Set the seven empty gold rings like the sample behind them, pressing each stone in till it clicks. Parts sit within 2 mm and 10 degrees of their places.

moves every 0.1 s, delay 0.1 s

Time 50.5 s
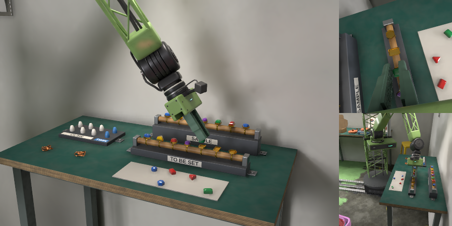C518 R528593476552582476458500409013e423452473

hold
hold
hold
R500502499
R501504499
R501505499
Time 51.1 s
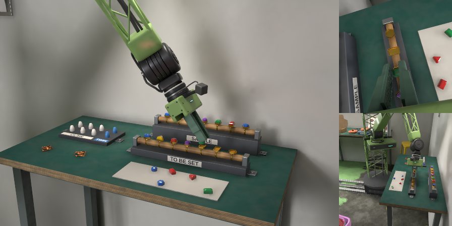C518 R528594476552582476458500409013e424453473

R500505500
R500506500
R500506500
R500508500
R500511500
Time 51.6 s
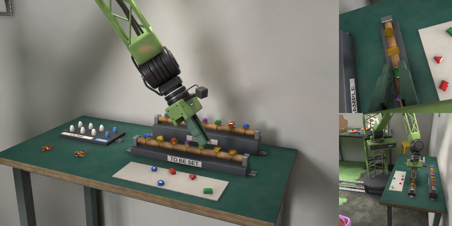C518 R528596475552582476458500409013e425454473

hold
R500511500
hold
hold
R500507500
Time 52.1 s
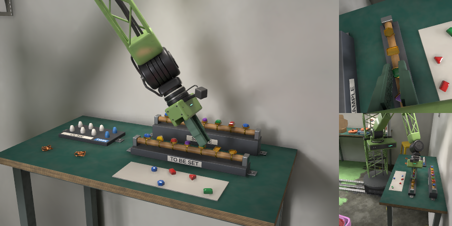C518 R528596475553581476458500409013e425454474

R500504500
R500501500
R500499500
hold
hold
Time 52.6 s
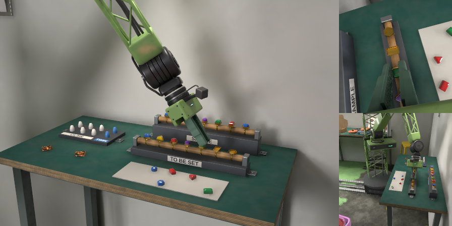C518 R528596475552582476458500409013e425454473

R500499501500500500512
hold
hold
hold
R500499499500500500507
R500495500500499500500
